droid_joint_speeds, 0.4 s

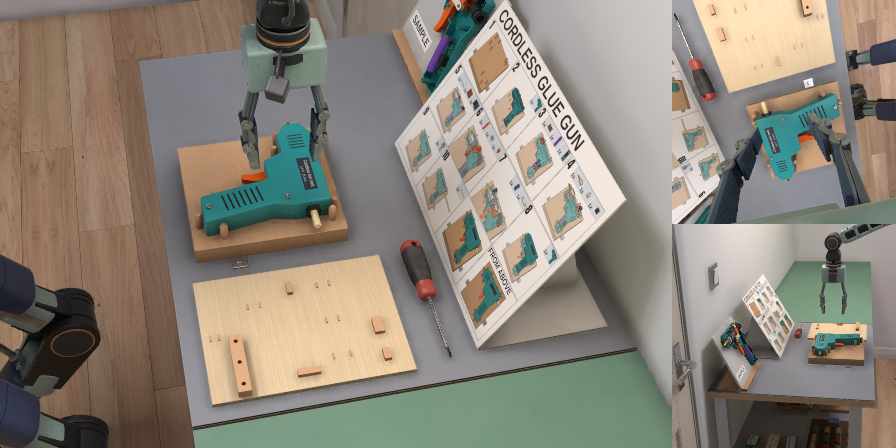R joints 23 22 16 94 -7 65 -94, 513 -89 992, 0 0 -100, -100 2 0, 69. Torso joints 293. Base. Camera 338 -1027 1880, 17 66 -73, 97 -23 3

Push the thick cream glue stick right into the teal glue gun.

done
